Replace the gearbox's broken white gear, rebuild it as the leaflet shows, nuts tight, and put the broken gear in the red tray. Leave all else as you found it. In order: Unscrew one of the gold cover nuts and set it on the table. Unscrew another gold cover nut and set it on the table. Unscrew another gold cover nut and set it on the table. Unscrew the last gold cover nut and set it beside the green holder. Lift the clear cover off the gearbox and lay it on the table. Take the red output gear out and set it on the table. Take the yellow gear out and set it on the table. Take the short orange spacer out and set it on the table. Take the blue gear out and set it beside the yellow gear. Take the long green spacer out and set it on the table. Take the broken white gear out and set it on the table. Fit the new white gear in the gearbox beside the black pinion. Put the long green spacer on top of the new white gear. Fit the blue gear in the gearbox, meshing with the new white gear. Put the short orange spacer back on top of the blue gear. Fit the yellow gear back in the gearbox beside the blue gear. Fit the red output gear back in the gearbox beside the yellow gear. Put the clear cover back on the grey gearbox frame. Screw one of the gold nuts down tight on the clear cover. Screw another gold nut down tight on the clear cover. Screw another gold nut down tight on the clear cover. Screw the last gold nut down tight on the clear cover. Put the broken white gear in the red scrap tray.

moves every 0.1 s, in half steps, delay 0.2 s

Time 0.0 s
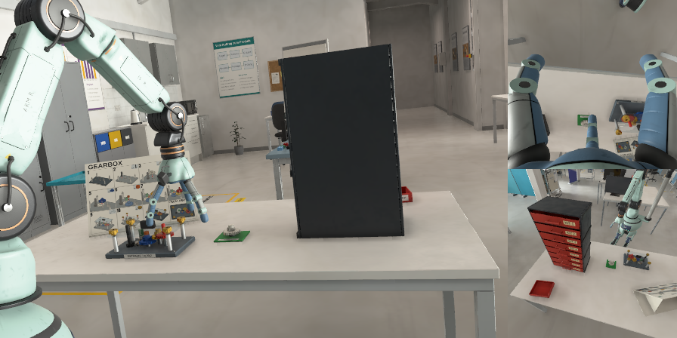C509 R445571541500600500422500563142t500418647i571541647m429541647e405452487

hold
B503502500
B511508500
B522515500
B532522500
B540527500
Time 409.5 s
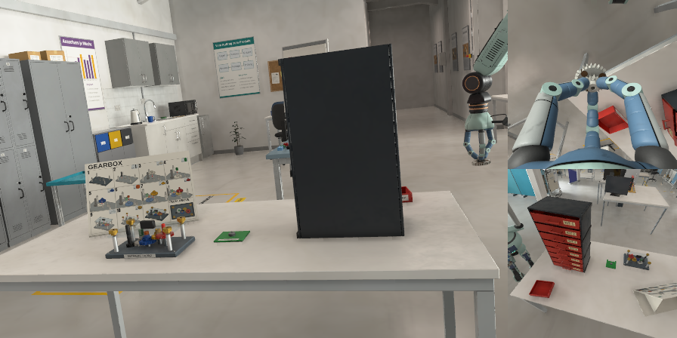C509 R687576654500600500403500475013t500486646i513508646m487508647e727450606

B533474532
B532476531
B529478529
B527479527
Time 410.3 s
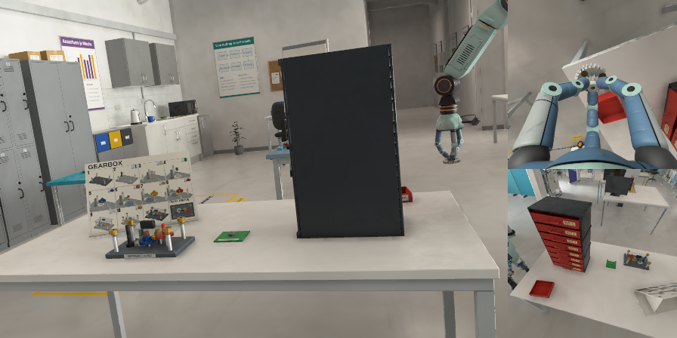C509 R671576677500600500410501457013t500486646i513508646m487508647e718450640

B513489514
B511491511
B508494508
B505496505
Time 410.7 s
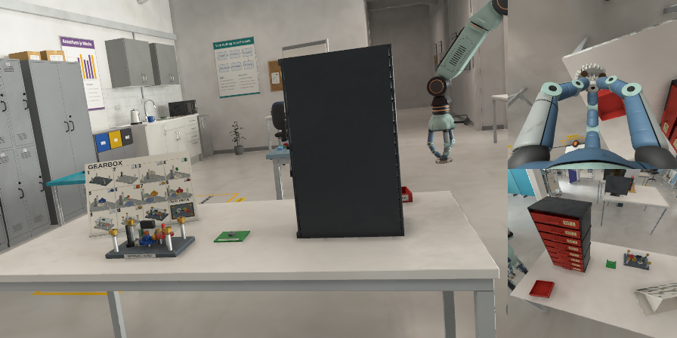C509 R667576681500600500412500453013t500486646i513508646m487508647e716450645

hold
hold
hold
hold
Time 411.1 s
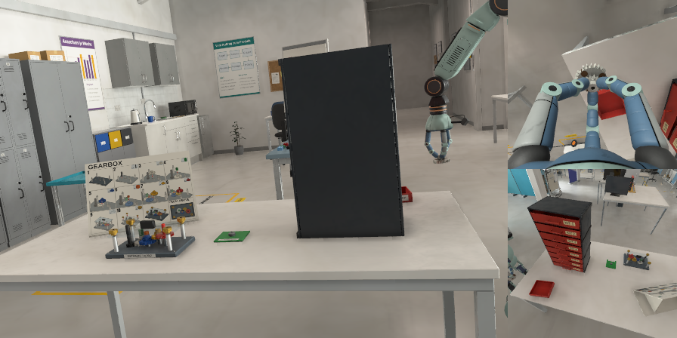C509 R666576683500600500412500452013t500486646i513508646m487508647e715450648

hold
R488500502t500508496i485493491m514491491
R472500507498498501500
R451500512498496501500
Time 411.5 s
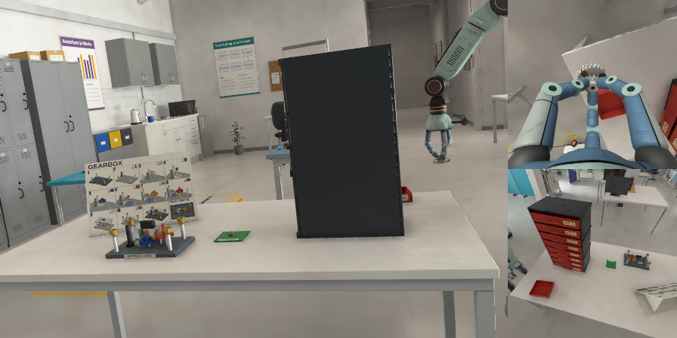C509 R666576682500600500412500452013t500486646i513508646m487508647e715450648

R433500515500496500500
R416500518500494500500
R402502522501492502500
R396506523501492502500
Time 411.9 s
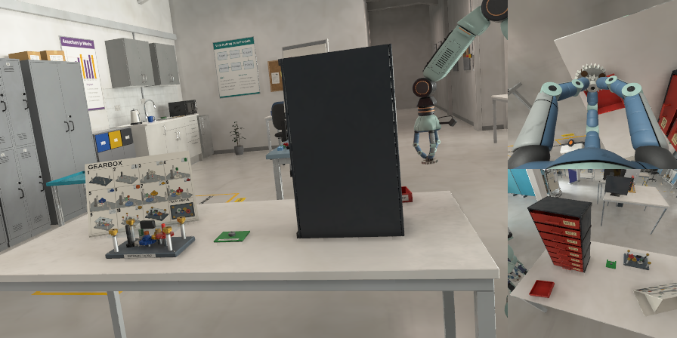C509 R653576685500600500414500450013t500486646i513508646m487508647e709453651

R396510523501492502500
R402524522501492502500
R414542519501494502500
R436554513501494502500
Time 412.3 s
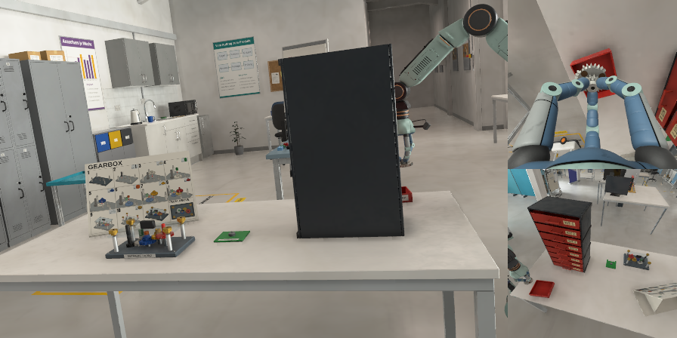C509 R628579690501600500417500444013t500486646i513508646m487508647e692467657

R461558508
R481550504499496503500
R492538502
R498522501501498502500
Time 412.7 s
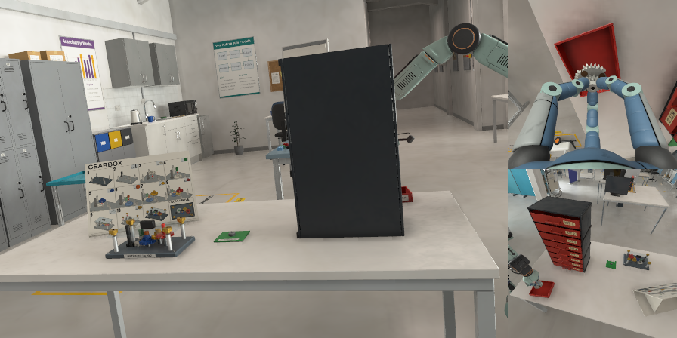C509 R618589692501600500419500441013t500486646i513508646m487508647e683476660

R500510500
R500502500
R500502500
hold
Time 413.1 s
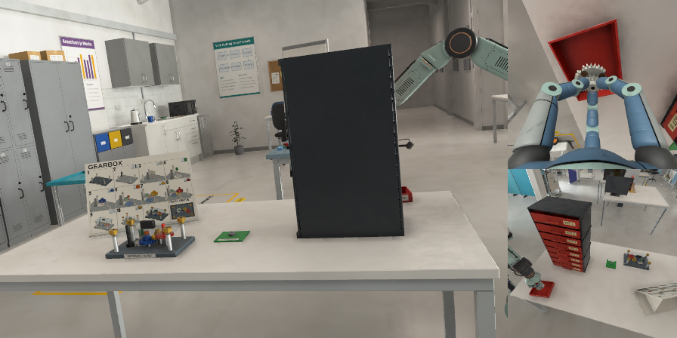C509 R618594692500600500420500440013t500486646i513508646m487508647e681480661

Rt500508497i485494492m515492491
hold
hold
R500516500
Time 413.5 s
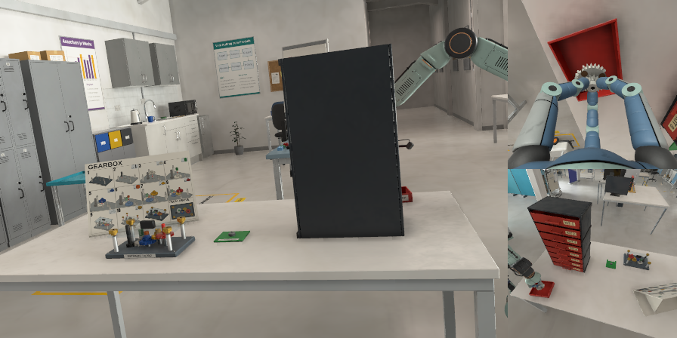C509 R618594692500600500420500440013t500486646i513508646m487508647e681480661

R500534500
R502546499
R502552499
R500546500
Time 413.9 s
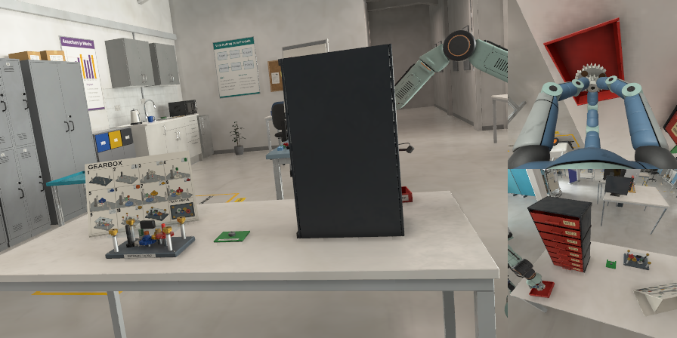C509 R618600692500600500420500440013t500486646i513508646m487508647e679483662

R500536500
R500520500
R500508500
hold
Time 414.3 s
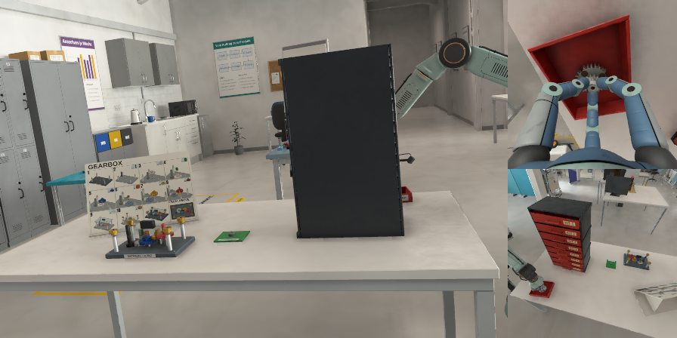C509 R618608692500600500420500440013t500486646i513508646m487508647e677487663

Rt500510495i487492492m514492492
hold
hold
Rt500505498i493496497m507496497
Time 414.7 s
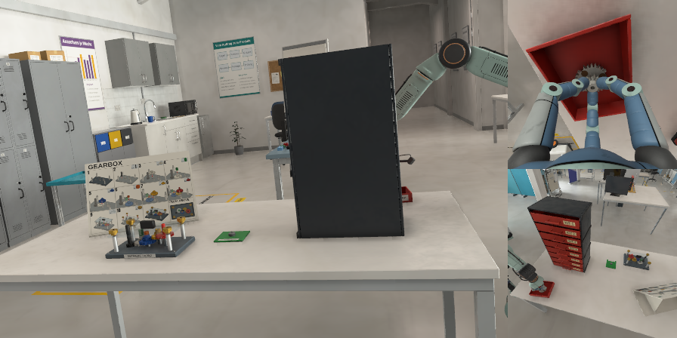C509 R618608692499600500420500440014t500486646i513508646m487508646e677487664

Rt500499500i499500500m500499500
Rt500498500i502501500m498501500
R500502500t500496500i504502500m496502500
Rt500491500i508505500m492505500
Ri507504500
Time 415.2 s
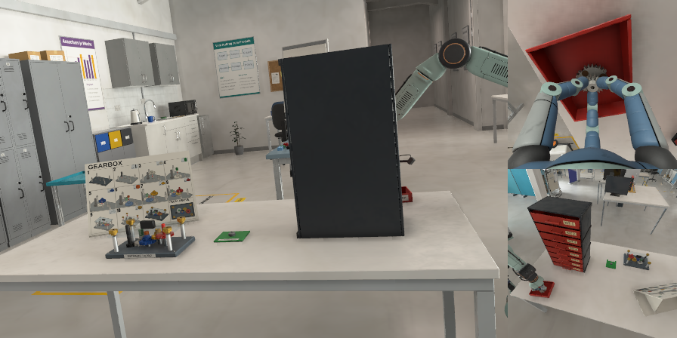C509 R618608692500600500420500440016t500484647i513509647m486508647e676487664

Ri505502500
Ri502500500m498501500
R500496500
R500490500
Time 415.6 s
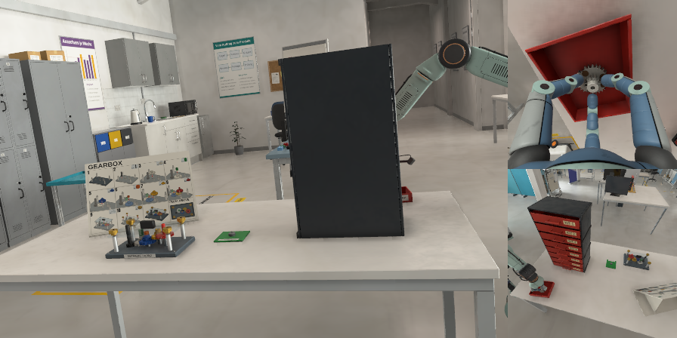C509 R618608692500600500420500440033t500476647i521512647m479513647e676488664

R500478500500502500500
R500460500500504500500
R502440499499506498500
R503422498499508498500
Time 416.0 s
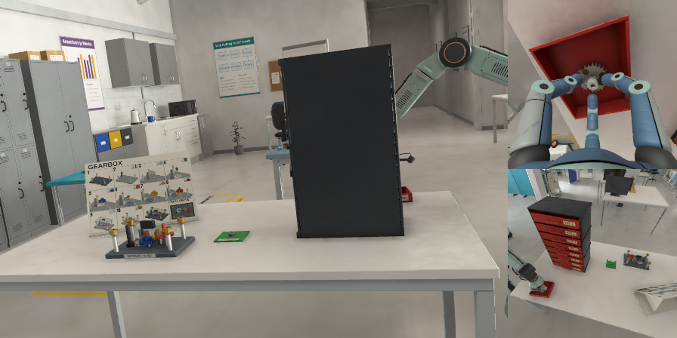C509 R618606692500600500420500440033t500475647i521512647m479513647e677486663

R507410496500508500500
R512402493500510500500
R519404489499510498500
R528412484499510498500
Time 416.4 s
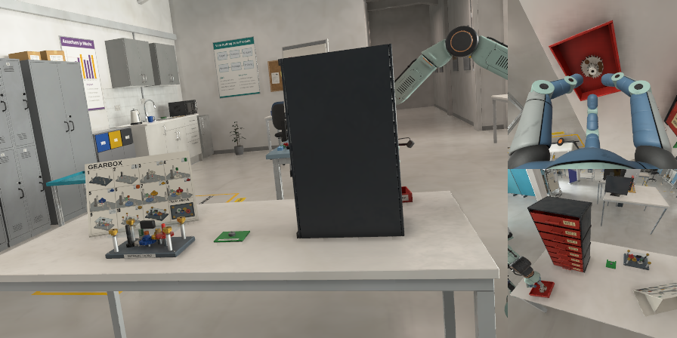C509 R619587691500600500416500446033t500475647i521512647m479513647e685473659

R538430478500510500500
R548450475500508500500
R555474471499506498500
R560490468499508498500
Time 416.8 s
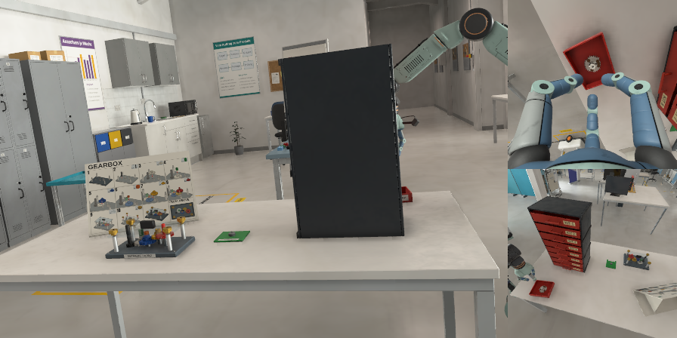C509 R625570688499600500413499451033t500475647i521512647m479513647e693464655

R556498468499506498500
R543500475499504498500
R530500483499504498500
R517500490
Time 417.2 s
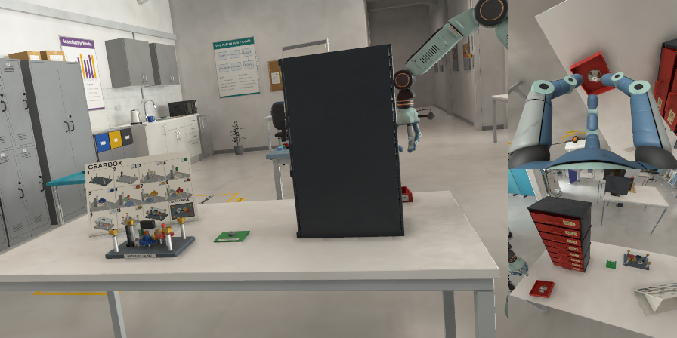C509 R637567682499600500410500456033t500475647i521512647m479513647e703456650

hold
R502500499
hold
hold
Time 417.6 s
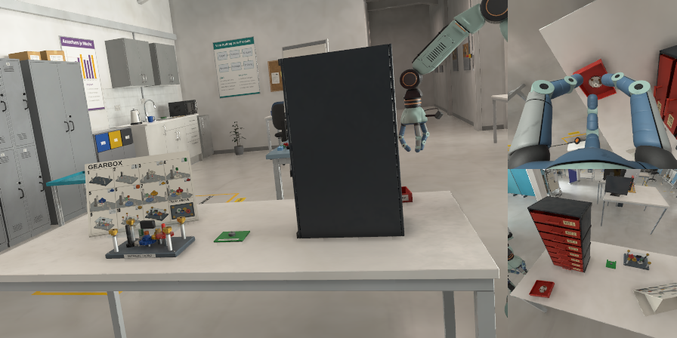C509 R642567679500600500409500458033t500475647i521512647m479513647e706454648

hold
hold
hold
hold
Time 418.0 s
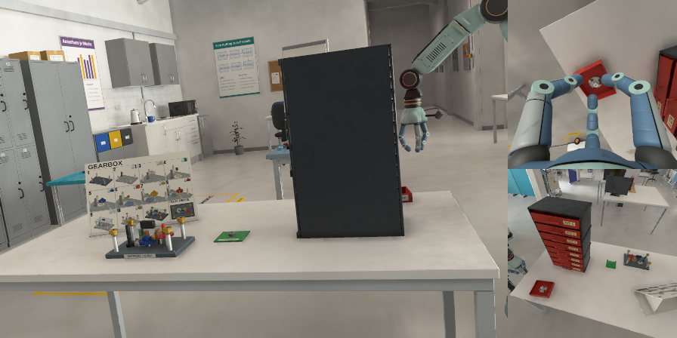C509 R642567679500600500409500458033t500475647i521512647m479513647e706454648

hold
hold
hold
hold
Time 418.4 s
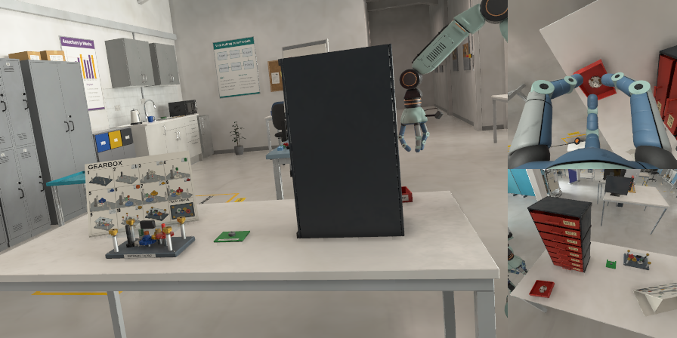C509 R642567679500600500409500458033t500475647i521512647m479513647e706454648

done
